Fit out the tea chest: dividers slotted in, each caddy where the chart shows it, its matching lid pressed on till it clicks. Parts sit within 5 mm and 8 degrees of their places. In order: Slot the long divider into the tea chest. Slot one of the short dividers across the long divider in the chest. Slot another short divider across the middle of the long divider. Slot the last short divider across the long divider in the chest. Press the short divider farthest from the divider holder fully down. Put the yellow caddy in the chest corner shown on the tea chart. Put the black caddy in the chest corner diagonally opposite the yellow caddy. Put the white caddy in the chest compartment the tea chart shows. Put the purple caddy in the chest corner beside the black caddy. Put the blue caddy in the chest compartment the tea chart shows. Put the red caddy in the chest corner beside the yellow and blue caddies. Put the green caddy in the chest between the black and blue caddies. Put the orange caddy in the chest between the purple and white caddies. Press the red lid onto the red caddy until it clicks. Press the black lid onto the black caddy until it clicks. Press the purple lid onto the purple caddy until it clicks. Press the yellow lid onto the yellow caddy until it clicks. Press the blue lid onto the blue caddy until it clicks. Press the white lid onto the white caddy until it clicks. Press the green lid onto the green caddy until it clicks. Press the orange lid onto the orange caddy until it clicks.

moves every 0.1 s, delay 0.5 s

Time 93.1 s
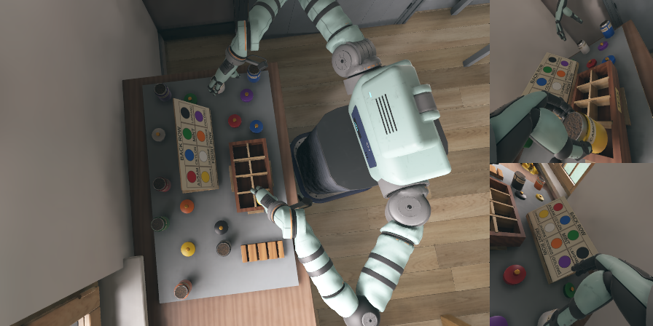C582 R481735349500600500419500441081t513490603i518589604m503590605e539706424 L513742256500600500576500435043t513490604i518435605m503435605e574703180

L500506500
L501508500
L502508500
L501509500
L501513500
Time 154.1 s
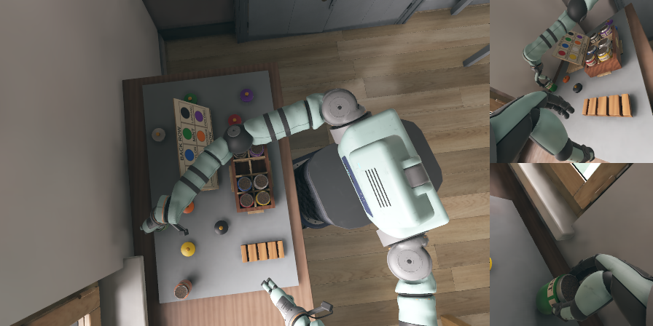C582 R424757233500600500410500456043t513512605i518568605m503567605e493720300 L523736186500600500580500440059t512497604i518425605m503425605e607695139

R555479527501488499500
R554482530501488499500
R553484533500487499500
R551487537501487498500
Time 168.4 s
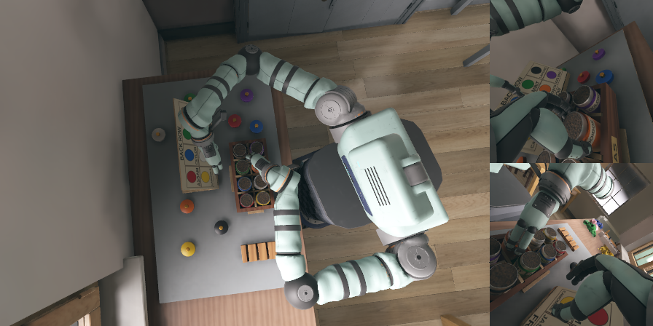C582 R475738288499600499529500404039t512513605i518564605m503565605e504720366 L510751284500600500576500436046t513491604i518432605m503432605e537700195

R514522539501510499500t500505499i500497499m500498499e537523516 L509491441499499499500t500501500
R512527533501507499500t501509498i500495499m500497499 L509493441
R508526521501504500500t500499500i500501500m500501500 L509495440500499499500
R504522508t500497501 L509497440
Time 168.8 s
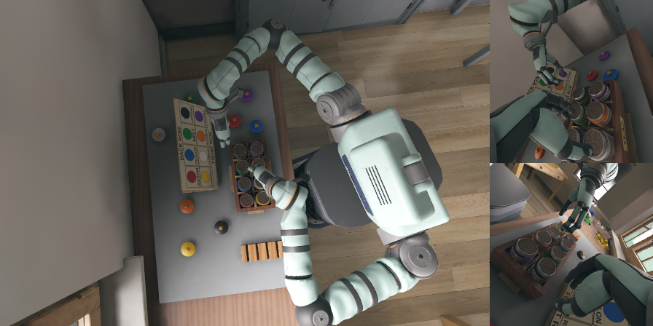C582 R482743308499600499509499400027t512519605i518558605m503558605e523717385 L512739270499600500577501436055t513494605i518427605m503427605e543692181

R502512502m500502501 L510499440499499500500
R501503501 L509500440499498500500
L509500440
L510500441
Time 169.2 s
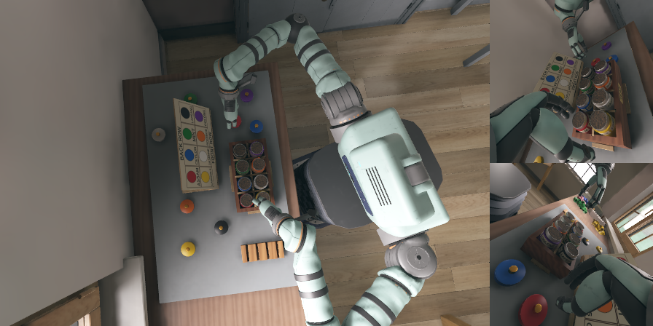C582 R487753325500600499494499400019t513524604i518555604m503556605e541727393 L516735244499600500577501437059t513497605i518425605m503425605e560692159

L509501445
L508502451499499499500
L506502462
L504501473
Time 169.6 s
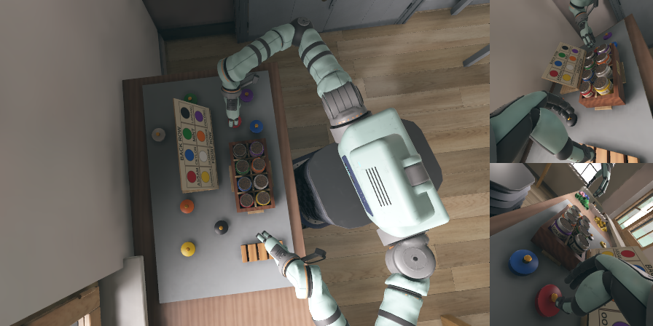C582 R488759327499600500493500400024t513521605i518557605m503558605e544731394 L520734218499600500579501438059t513497605i518425605m503425605e583694144

L503499486
hold
L501499500
hold
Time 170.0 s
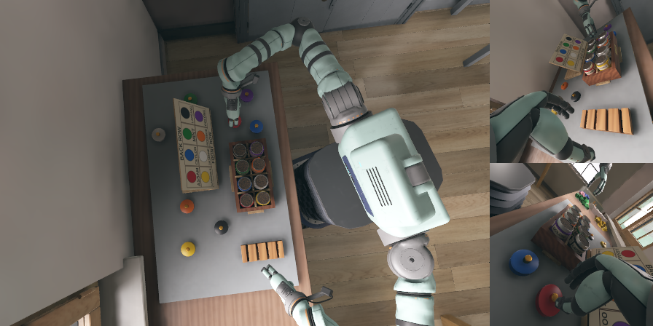C582 R488759328499600500493500400024t513521605i518557605m503558605e544731394 L524735194500600500579500439059t513497605i518425605m503425605e603694139

hold
hold
L501499501
hold
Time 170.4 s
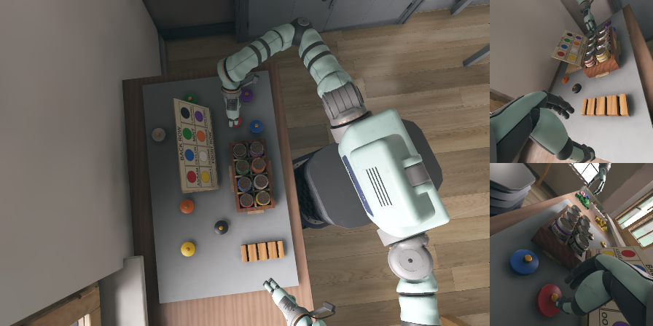C582 R488759328499600500493500400024t513521605i518557605m503558605e544731394 L525736186500600500579500439059t513497605i518425605m503425605e608693139

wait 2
R501505502
R500511503
R500513502
R500513501500500500500
R501510500
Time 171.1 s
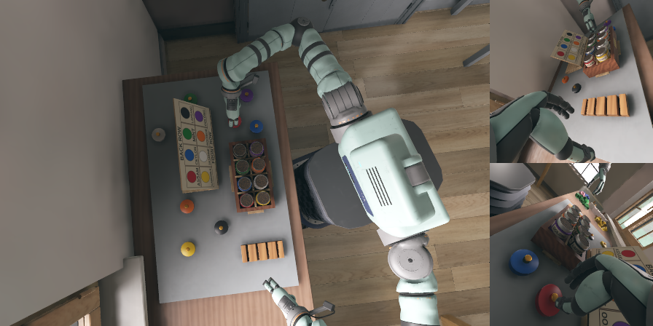C582 R488759328499600500493500400024t513521605i518557605m503558605e544731394 L525736187500600500579500439059t513497605i518425605m503425605e608694139

R501506500
hold
hold
hold
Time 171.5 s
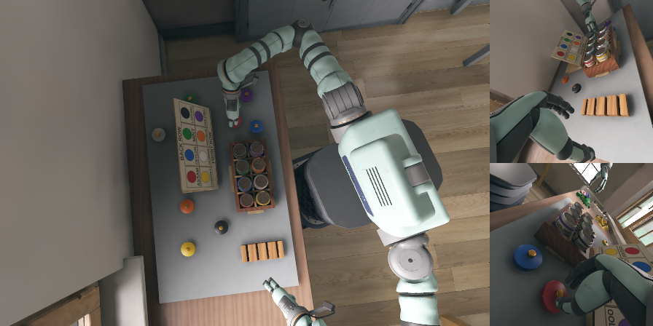C582 R488764328499600500493500400024t513521605i518557605m503558605e545734393 L525736187500600500579500439059t513497605i518425605m503425605e608694139

Rt500507500i500496501m500495500
hold
Ri500495500m500495500
Rt500506500i500493500m500495500
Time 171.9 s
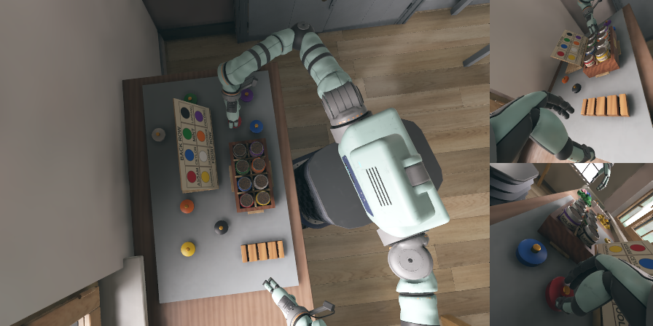C582 R488767328500600500493500400024t513521605i518557605m503558605e546736393 L525736187500600500579500439059t513497605i518425605m503425605e608694139

Rt500505500i500493500m500495500
R501499500t500505500i500494500m500495500
Rt500501499i500498499m500494499
Rt500503499i500496499m500499500
Rt501508497i499494498m500499499
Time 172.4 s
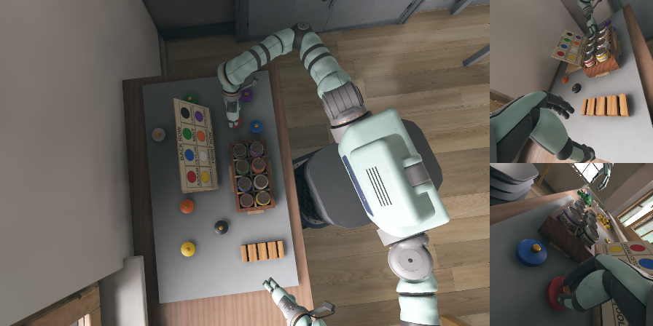C582 R488767328500600500493500400013t513527605i518553606m503553605e546736393 L525736187500600500579500439059t513497605i518425605m503425605e608694139

Rt501513497i499492498m500499499
R501492499t501511497
R502480498m500498499
R503468490m500497499
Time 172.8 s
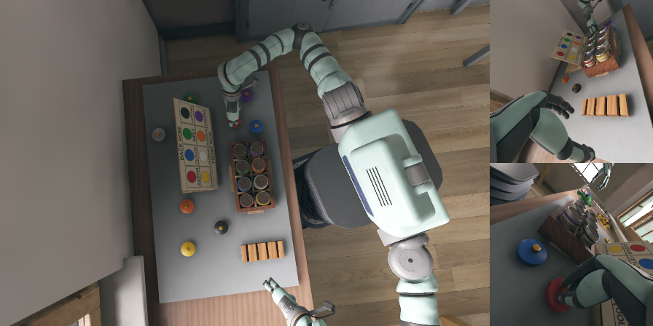C582 R488767328500600500493500400008t513528605i518549606m503548606e546736393 L525736187500600500579500439059t513497605i518425605m503425605e608694139

R505460478t501510497i499492497e481477499
R506459466i499491497
R507463458t501511496m501497498
R508468452t502512496i499491496m501496498
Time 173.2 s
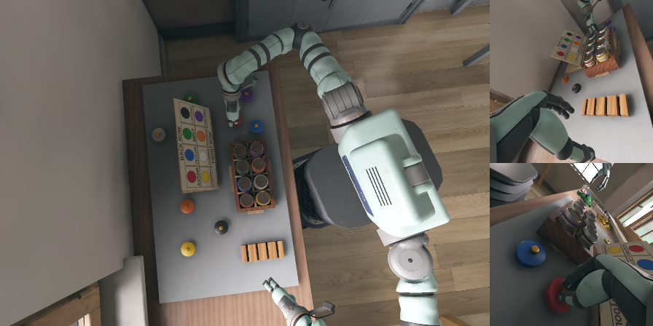C582 R488765328500600500493500400006t512530605i518549606m503549605e545735393 L525736187500600500579500439059t513497605i518425605m503425605e608694139

R509472449t502513496e465461481
R510476448e463474476
R509480449e458498470
R509483447e453512461 L501499501
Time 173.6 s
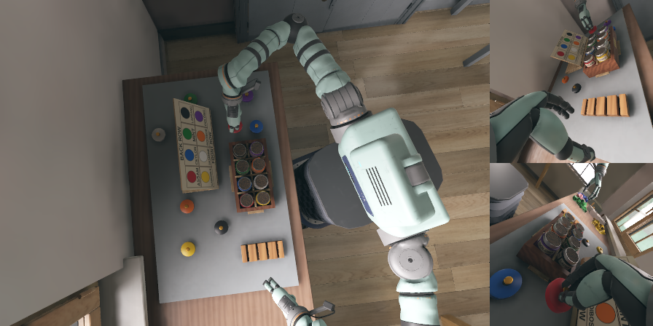C582 R490749317500600501493501400006t512530605i518548606m503548606e538724393 L525736187500600499579500439059t513497605i518425605m503425605e608694139

R509485444e452513452
R509488443e456511447
R510491443e462509444
R510496448
